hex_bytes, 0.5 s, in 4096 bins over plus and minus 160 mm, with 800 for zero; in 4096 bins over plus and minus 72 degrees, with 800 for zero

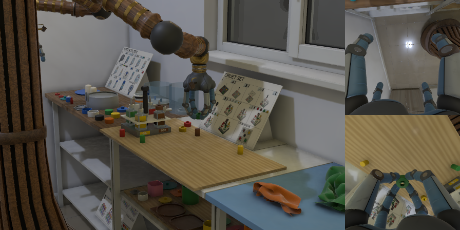R 110 538 2076, 1 100 0, -45 1 89, 29, tips 0 -24 178, 24 0 178, 0 25 178, -25 0 177. L -771 388 2686, 0 100 0, 94 0 -33, 195, tips 0 110 179, 110 0 179, 0 -110 179, -110 0 179. Base. Camera 698, 0 25 97, 100 0 0

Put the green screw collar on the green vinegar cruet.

9E5D5A62C7F97F67B1ED78008008008008008008008008008008008008037FC803800800800000800800800800800800800800800800800800800800800
